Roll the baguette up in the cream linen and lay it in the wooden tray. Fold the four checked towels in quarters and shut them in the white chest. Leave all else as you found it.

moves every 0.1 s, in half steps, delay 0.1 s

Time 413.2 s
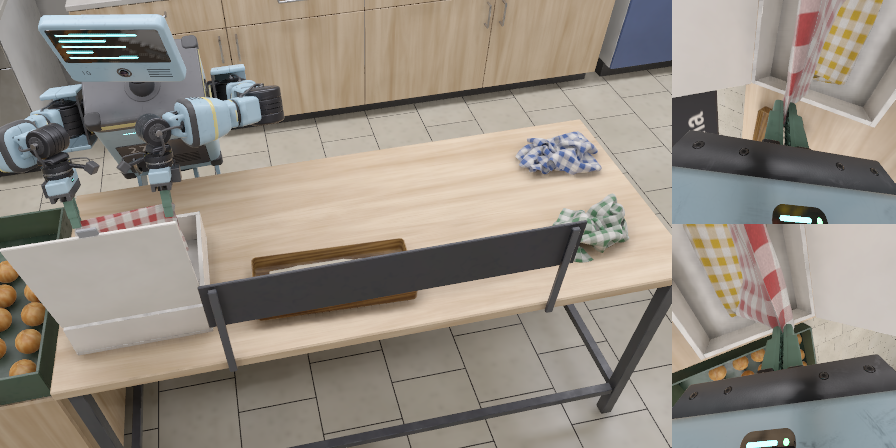C545 R332770526511593464518462409002e257747571 L383773536504593463482537591004e443737602

hold
hold
hold
hold
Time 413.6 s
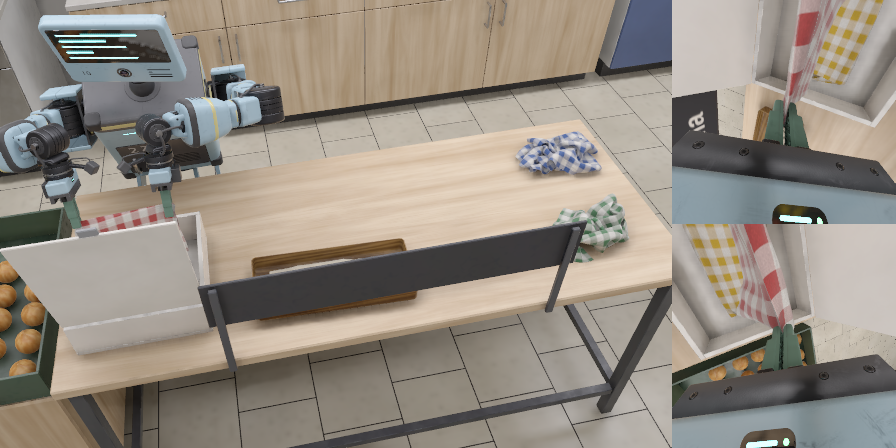C545 R332770526511593464518462409002e257747571 L383773536504593463482537591004e443737602

R500500500 L500500500
hold
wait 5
R498502498 L500500498
R497508490498500500500 L499506490
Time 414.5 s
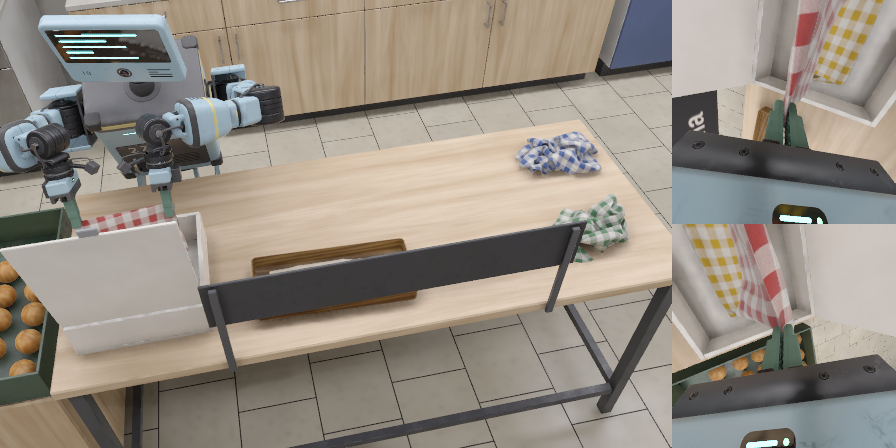C545 R332770526511593464518462409002e258747571 L383773536504593463482537591004e443737602

R495514478 L499516478498500498500
R494524462496502502500 L498526462496500498500
R495534450 L497532450
R495538446496500502500 L497538448498498498500
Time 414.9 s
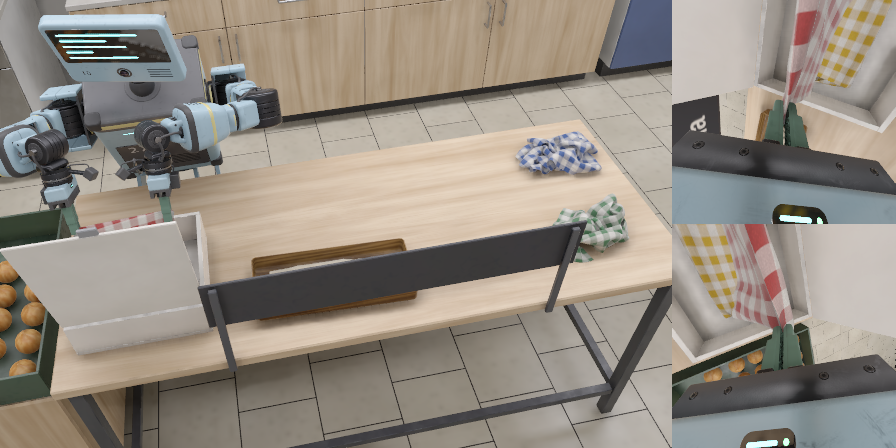C545 R331773521510592462517461410002e258749571 L383776531505592462482539591004e441739600

R497536450496500502500 L499536448496498498500
R496534456 L500534454496500498500
R498530460496502502500 L502530460
R500530462 L502528462498498498500e477510489
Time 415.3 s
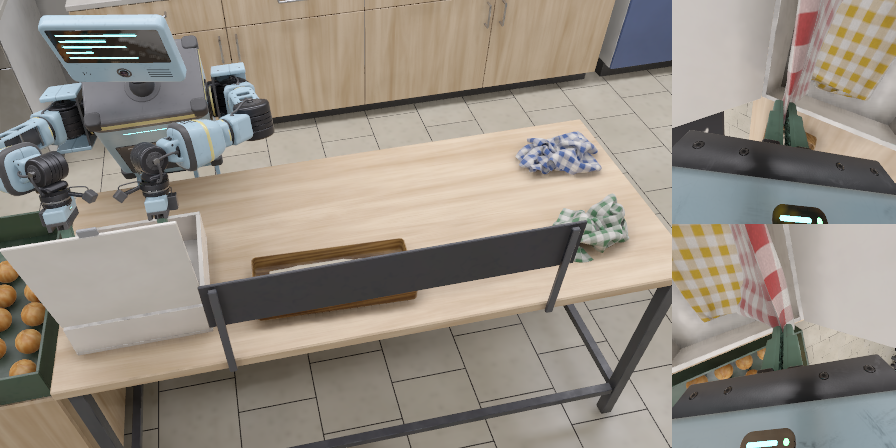C545 R330780512509592461518460410002e260753568 L382783522506592460482540590004e435745595

R500528462 L502528464e479514489
R500528466498500502500 L502528466496500498500e483516489
R502528466496500502500 L504530466
R504530466e512510495 L508530468
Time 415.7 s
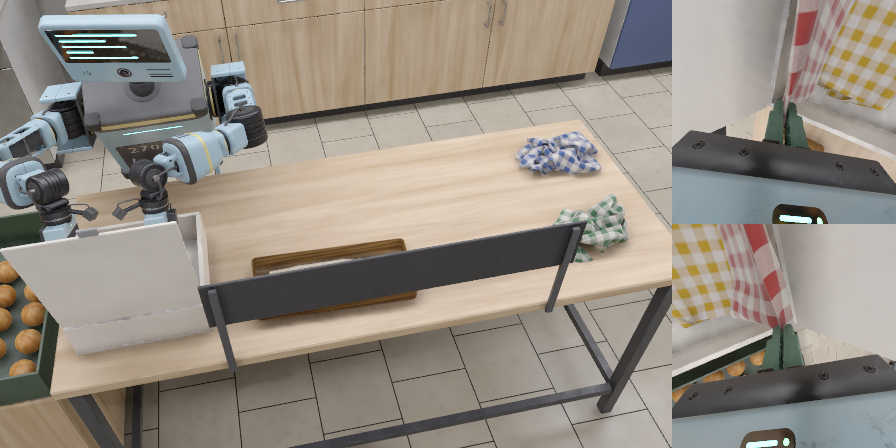C545 R330787504508591460517459410002e263757567 L382789514507591460483541590004e431748593

R506532466e518506493 L508532466500498500500
R506532468e521512491 L508532466
R504532470e516516493 L508534470
R505528476 L507530476
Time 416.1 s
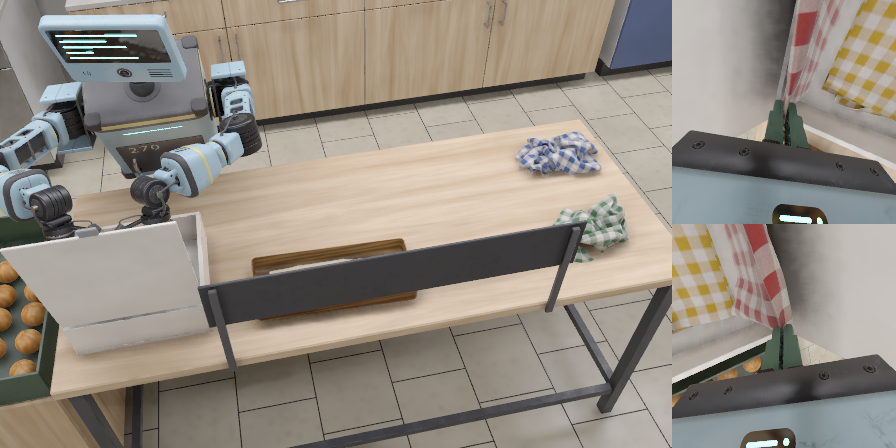C545 R332794496508591459518458411002e266759565 L383797506508591459483541589004e426753590

R503526486 L505526484
R498524500 L502522500
R495518514 L499518514
R495510526 L497512526
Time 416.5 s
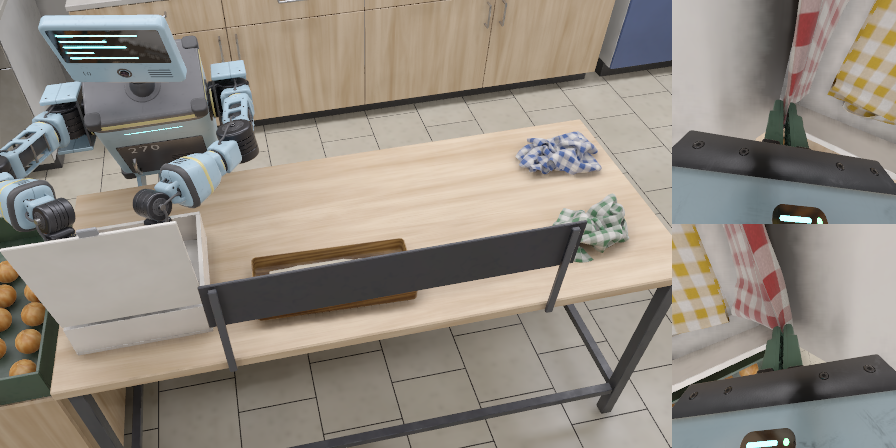C545 R332800493508591459518458411002e268762564 L384803503508591459483542589004e425757589

R494504532 L496506530
R492502536502500500500 L494500534
R492502538 L494500538502500500500
R492502540502500500500 L492500542
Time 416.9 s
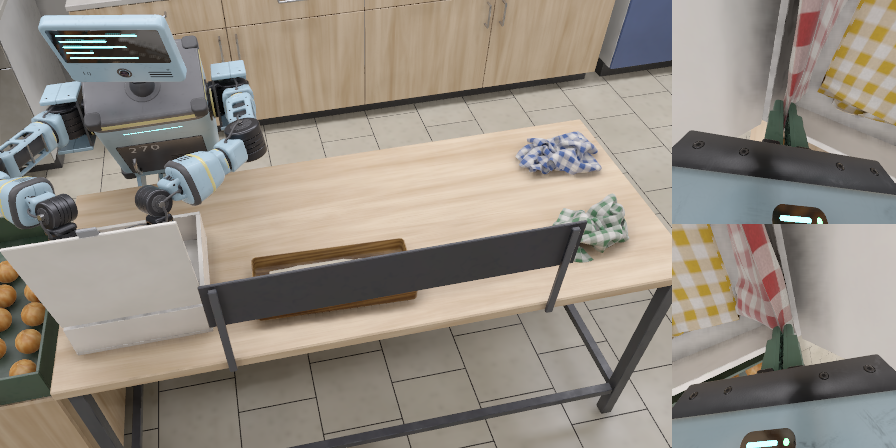C545 R331802499508591459518458411002e263763565 L383804509508591459483542589004e430756590

R492500542 L494500540e523484511
R492500540502500502500 L494500538
R492500538 L494500538502498500500
R492504536504500500500 L494504536504500500500
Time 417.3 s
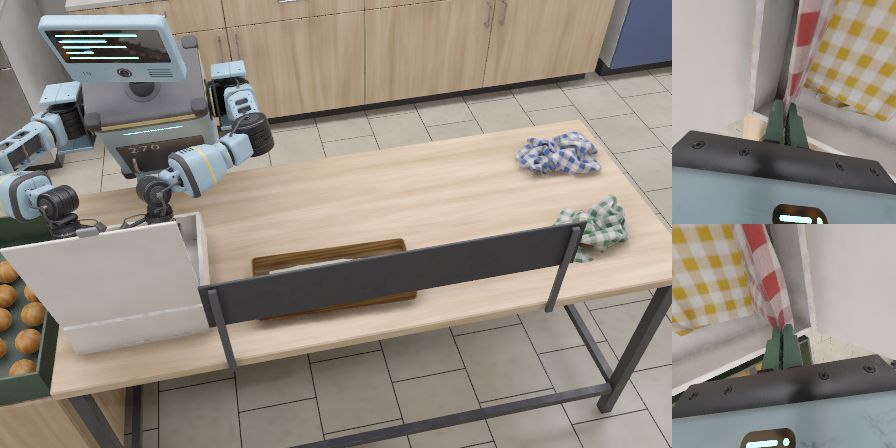C545 R330802507508591459518458411002e257763567 L381804517508591459483542589004e435753592

R492506534504500500500 L494506532504500500500
R494508532504500500500e486498505 L494508530
R494510530504500502500e486498505 L494510530504500502500
R494512530e488498507 L494512530
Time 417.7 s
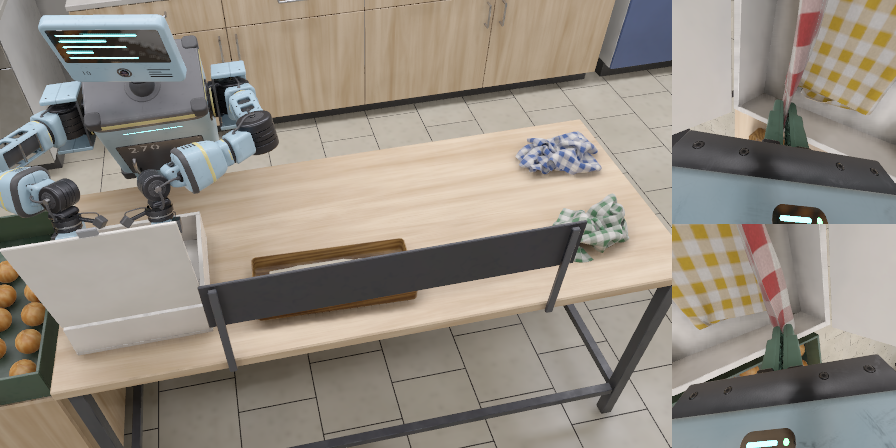C545 R328803515508592461518461410002e254763569 L380806525508592461483540590004e438753593

R492516530504500500500 L494516530504500500500
R492516530504500500500 L494516530
R494520532 L494520530504498500500
R494522532504500502500 L494524530
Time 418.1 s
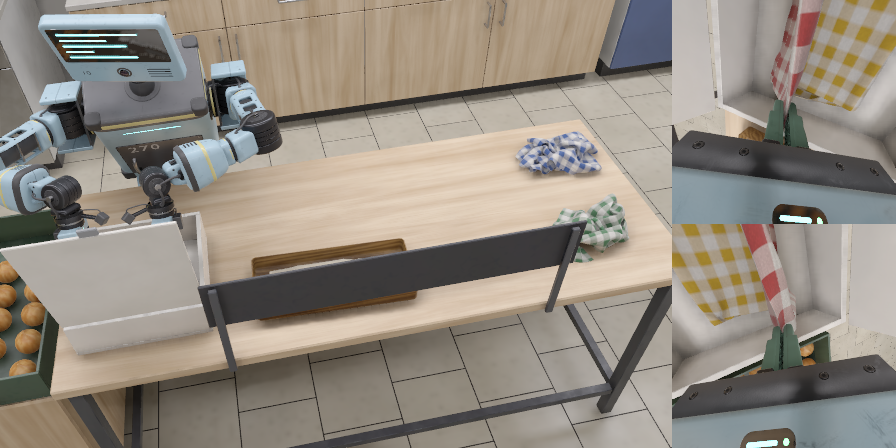C545 R327806520507593463518462409002e251764570 L379808530507593463483537591004e440753594

R494524530 L494524530504500502500
R494528530504500500500 L494526530
R492528530504500500500 L494528530504500500500
R492528528 L494530530
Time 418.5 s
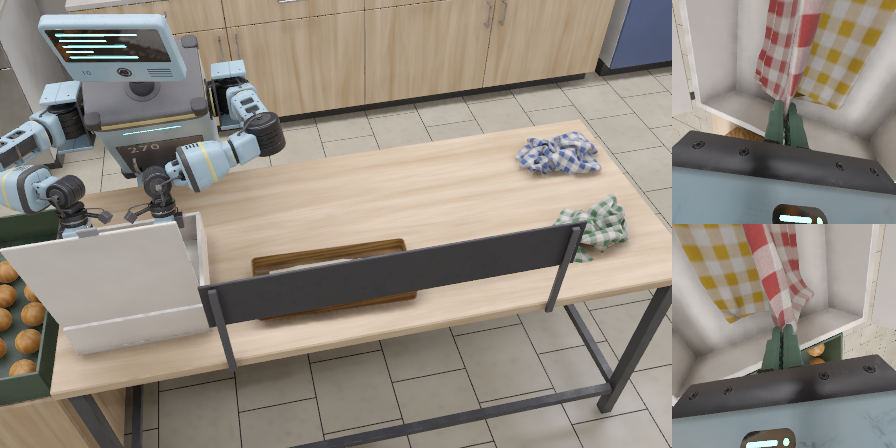C545 R326811527507593465518464408002e248766571 L377813537506594465482535592004e442755594

R494532528 L494530530e502504500
R494534528502500502500 L494532528
R494532528e488508505 L495532526502500502500
R495530526502500500500e490508505 L497532526
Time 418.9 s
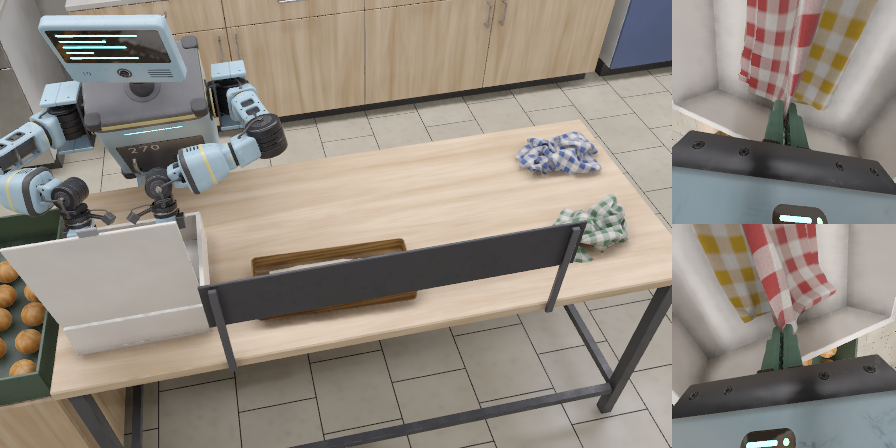C545 R324818533506594467518466408002e245770572 L376820543507594467482534592004e443757594

R495528524e490508505 L497528524502498500500
R495528522502500500500 L495526522
R495524520502500500500 L495524520502500500500
R497524520 L497524520
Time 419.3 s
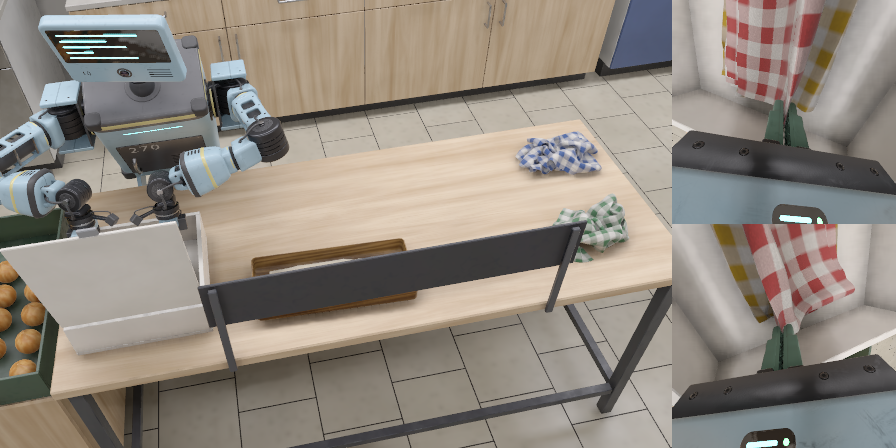C545 R323824539506594468518467407002e243771573 L375827549506594468482533593004e443760594

R497518518502500502500 L497518518502500500500
R497516516 L497514516
R497510510502500500500 L497510510502500500500
L500506504
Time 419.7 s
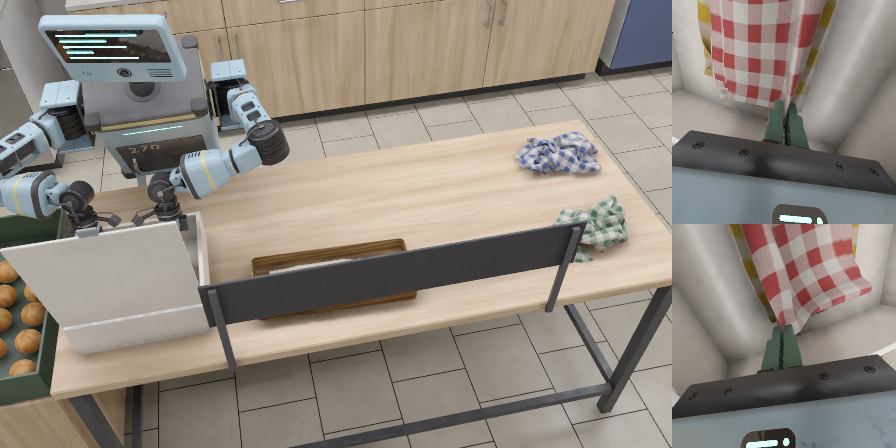C545 R323829543506595469518468407002e242773574 L374831553506595469482532593004e444762594

R500502502
hold
R500500500
R500498500500500500518 L500500500500500500516
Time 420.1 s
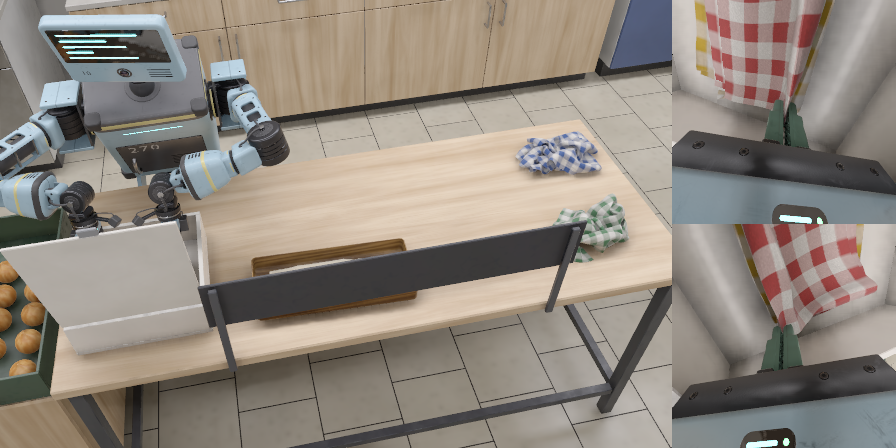C545 R322830544506595469518469407002e242774574 L374832554506595470482531593004e444762594

hold
hold
hold
R500500498500500500520 L500498500500500500520
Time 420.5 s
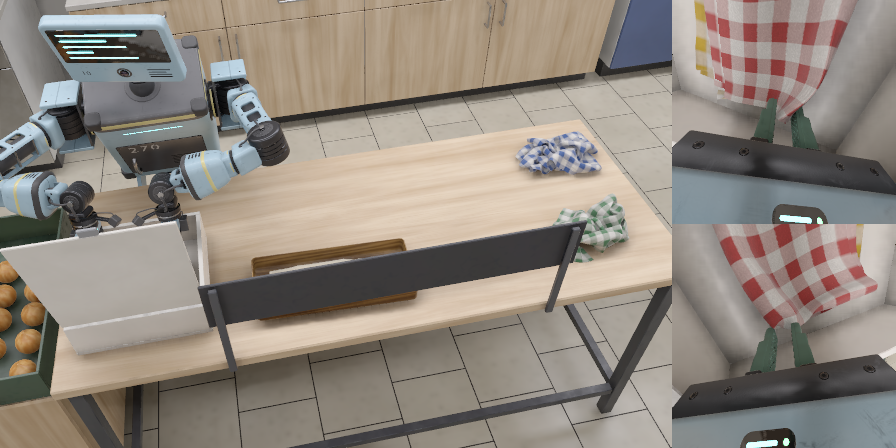C545 R322829544506595469518469407020e242774574 L374832554506595470482531593020e444762594

hold
R500498500500500500526 L500498500500500500526
L500498500
R500494502 L500494500
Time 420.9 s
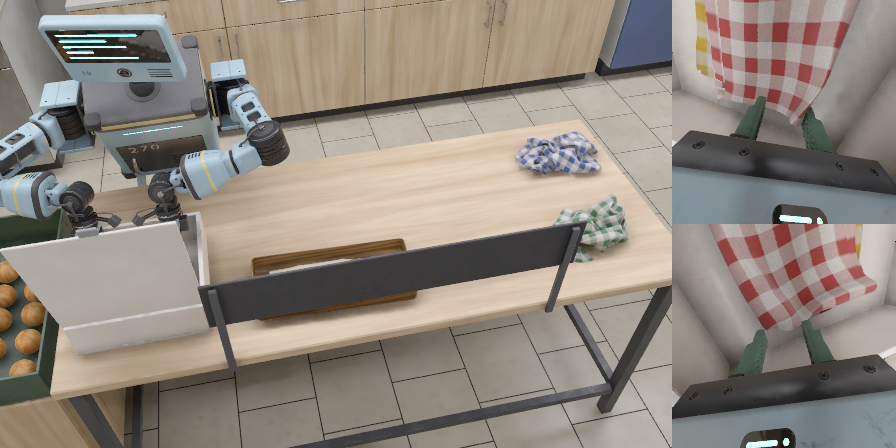C545 R322829543506595469518469407054e242774574 L374832554506595470482531593055e444762594

R500484502 L500484502
R500474504 L500474504
R500462504 L500462506
R498452504 L500452504
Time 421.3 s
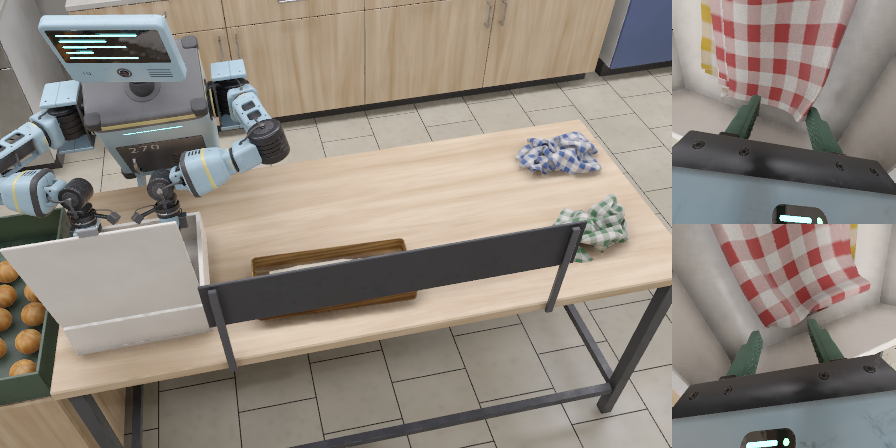C545 R322826544506595469518469407060e242772574 L374829554506595470482531593061e444761594

R500442500 L500440502e503462510
R502434498 L502430498498500500500
R504422496498498500500 L506418496
R506418494e508456500 L508410494498500500500e502480508
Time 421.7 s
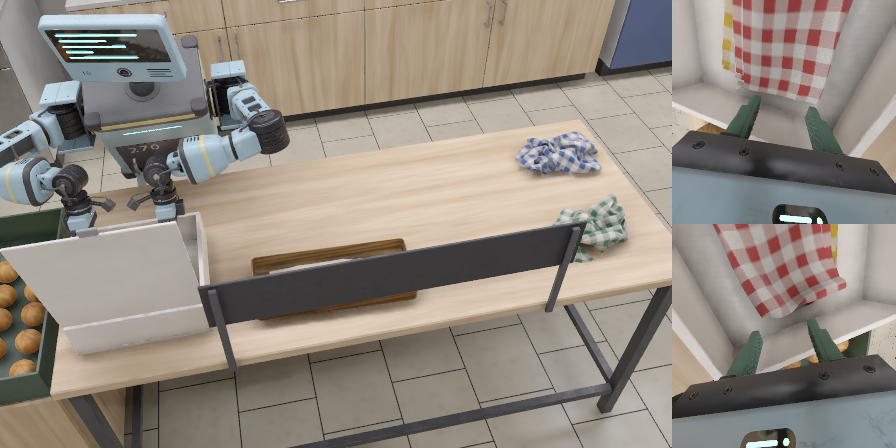C545 R322813544506595469518469407060e242767574 L374816554506595469482532593061e445753596

R506418492496500500500 L510408495e505452520
R506426494 L510418495498500500500e501446522
R504442496 L506434494496500500500
R502462496498500500500 L504458496
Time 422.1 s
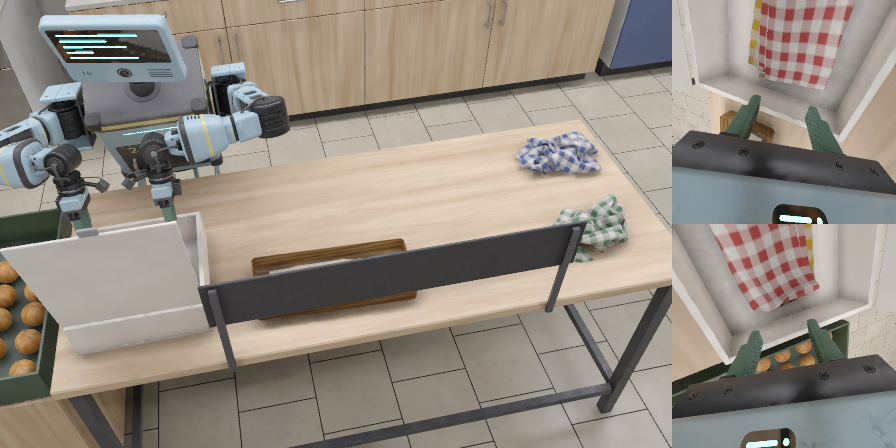C545 R324796543506594467518467407060e244758574 L376796553506594467482533593061e446744600

R502480496 L504480496
R500494498
L500500500
hold
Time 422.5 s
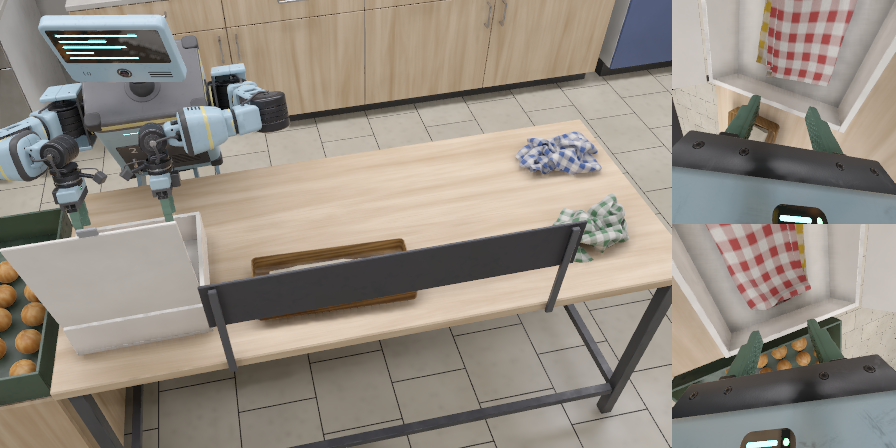C545 R324791542506594466518466408060e245756574 L377791553506594467482534592061e446742601

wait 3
B500501500
B500502500
B499504500
B499505500
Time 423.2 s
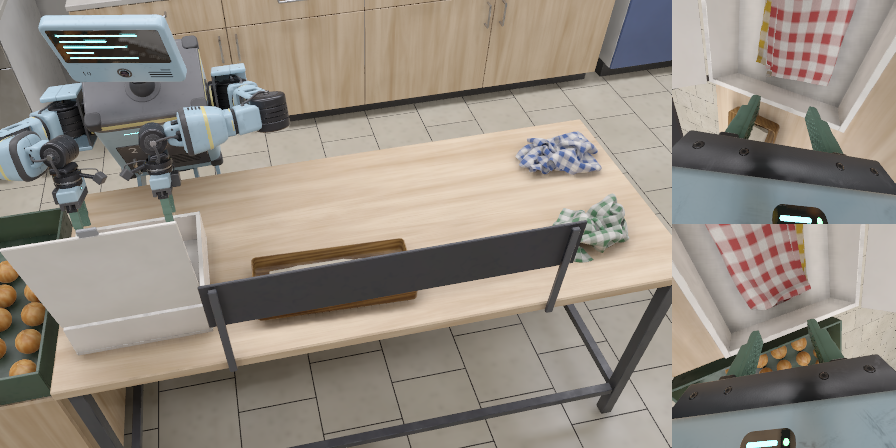C545 R324791542506594466518466408060e246756574 L377791553506594467482534592061e446742601

B499506500
B499507500
B499508500
B499509500
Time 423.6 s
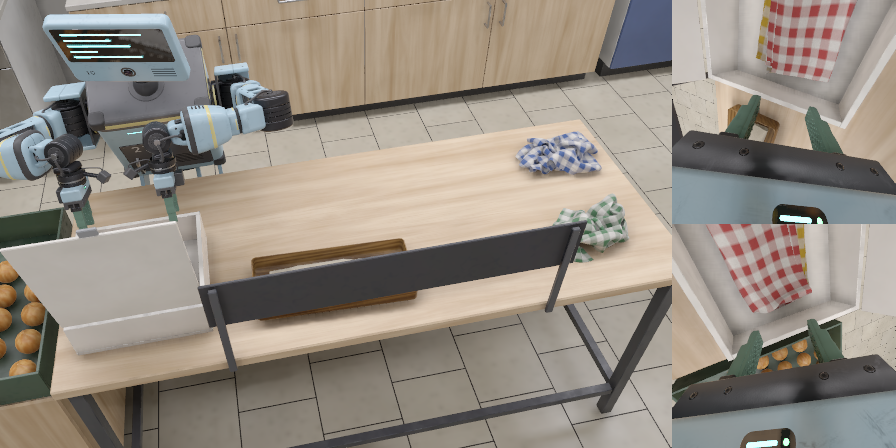C545 R327791543506594466518466408060e248756575 L380791554506594467482534592061e449742602

B498511500
B498512500
B498513500
B498514500
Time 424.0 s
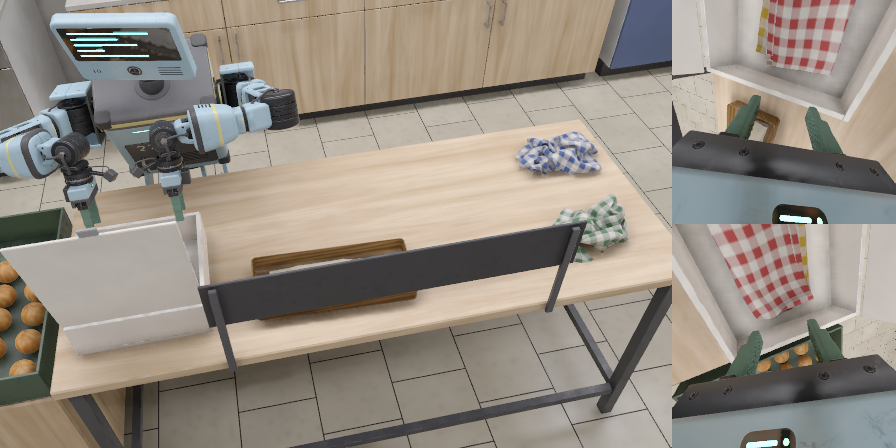C545 R330791545506594467518466408060e252756577 L383791555506594467482534592061e453742604

B498515500
B497516500
B497517500
B497518500
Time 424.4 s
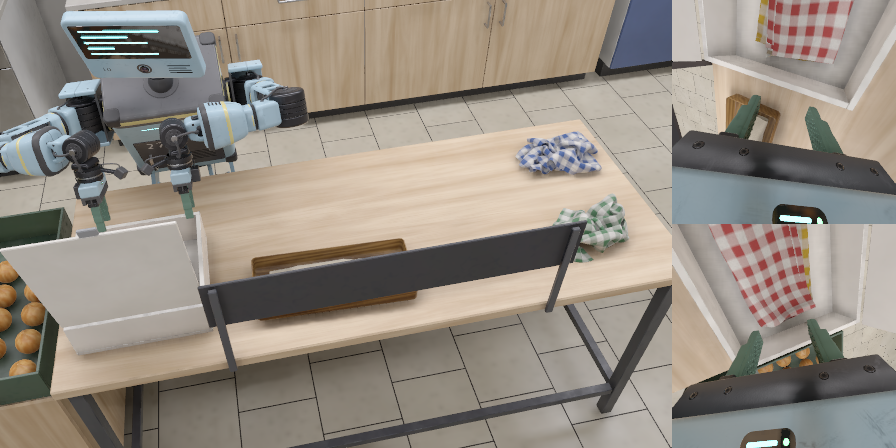C545 R336791547506594466518466408060e259756579 L390791557506594467482534592061e459742606

B497519500
B497521500
B497522500
B497523500
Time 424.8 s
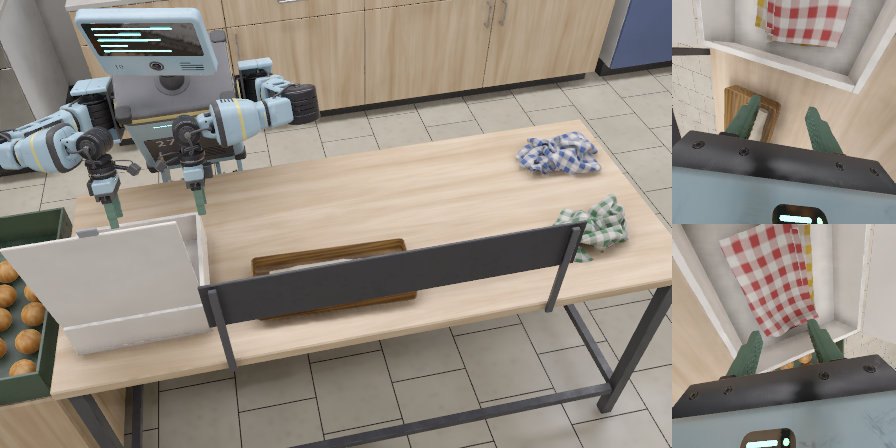C545 R344791550506594466518466408060e267756582 L397791560506594467482534592061e467742609

B496523500
B496524500
B496525500
B496526500
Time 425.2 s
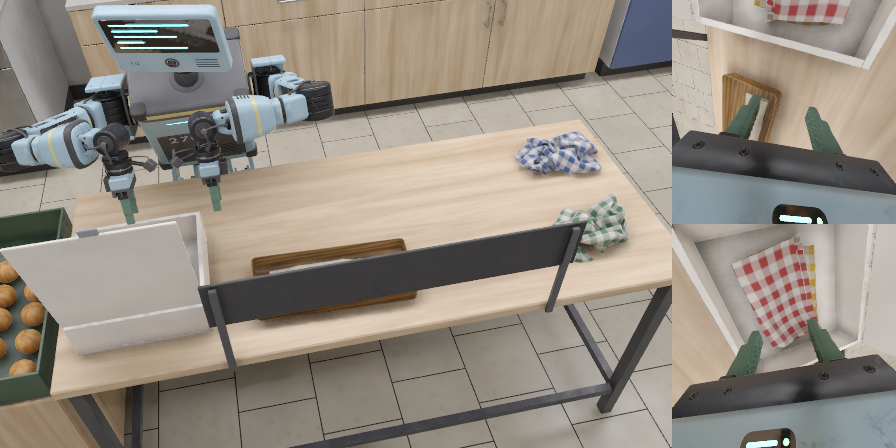C545 R355791554506594466518466408060e276756586 L408791564506594467482534592061e477742613

B496528500
B496528500
B495529500
B495530500
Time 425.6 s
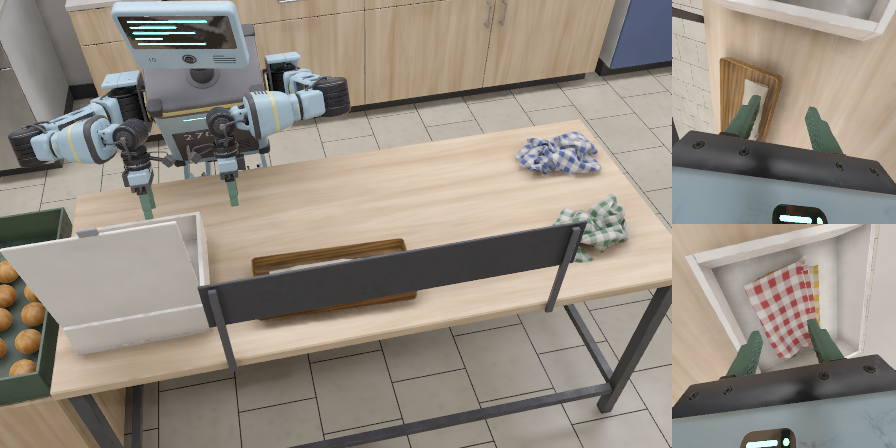C545 R366791558506594466518466408060e288756590 L420791568506594467482534592061e488742617

B495531500
B495531500
B495532500
B495533500
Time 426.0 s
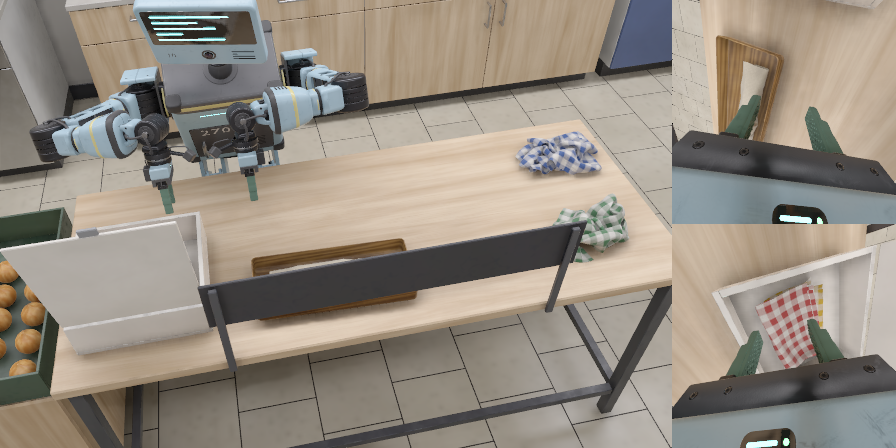C545 R377791562506594466518466408060e300756595 L431791572506594467482534592061e501742621

B495534500
B495535500
B495535500
B495535500
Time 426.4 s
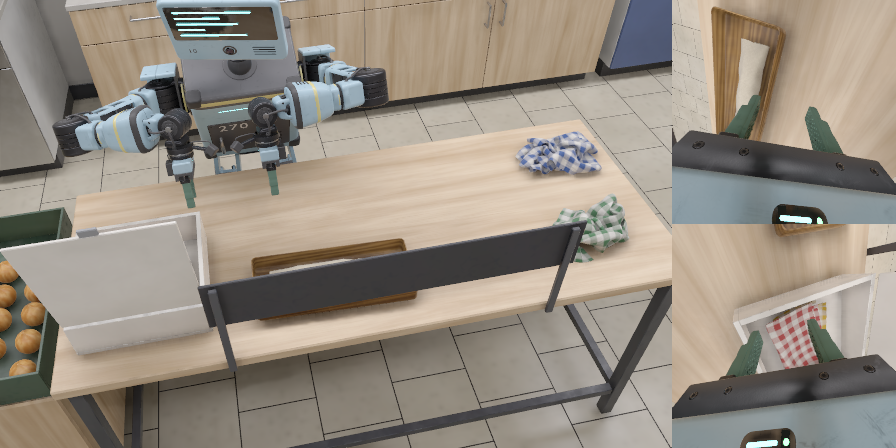C545 R391791567506594466518466408060e314756600 L444791577506594467482534592061e515742627

B494536500
B494537500
B494538500
B494538499
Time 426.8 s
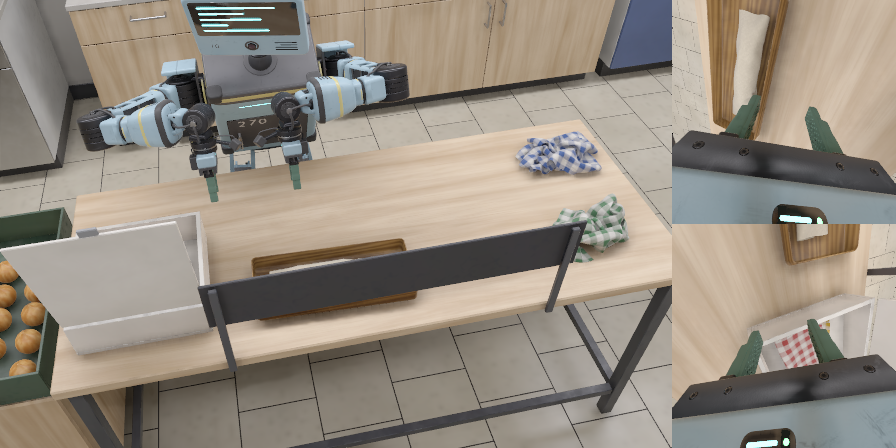C545 R408791573506594466518466408060e329756605 L461791583506594467482534592061e530742632

B494538500
B494539500
B494540500
B494540500
